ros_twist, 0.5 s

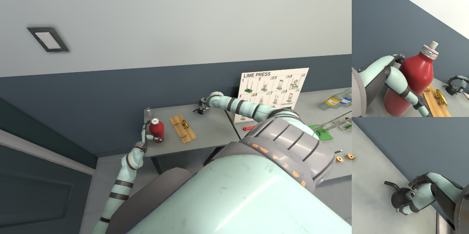R 395 -525 40, 0 0 -100, 91 -43 0, 59, tips 13 4 105, 18 76 106, 4 75 105. L 390 -167 103, -1 -96 -27, -100 1 0, 81, tips 13 31 89, 18 -110 90, 3 -110 91. Base. Head -36 52. Camera 77 -48 668, 46 -36 -81, -59 -81 3

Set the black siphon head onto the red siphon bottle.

right_twist: {linear: {x: 0.000, y: 0.000, z: -0.028}, angular: {x: 0.00, y: 0.00, z: 0.00}}
right_gripper: {position: 0.061}
right_thumb: {thumb_x: 0.000, thumb_y: 0.000, thumb_z: 0.000}
right_index: {index_x: 0.000, index_y: 0.000, index_z: 0.000}
right_middle: {middle_x: 0.000, middle_y: 0.000, middle_z: 0.000}
left_twist: {linear: {x: -0.008, y: -0.019, z: -0.005}, angular: {x: 0.00, y: 0.00, z: 0.00}}
left_gripper: {position: 0.081}
left_thumb: {thumb_x: 0.000, thumb_y: 0.000, thumb_z: 0.000}
left_index: {index_x: 0.000, index_y: 0.000, index_z: 0.000}
left_middle: {middle_x: 0.000, middle_y: 0.000, middle_z: 0.000}
cmd_vel: {linear: {x: 0.000, y: 0.000}, angular: {z: 0.000}}
head: {pan: 0.00, tilt: 0.00}
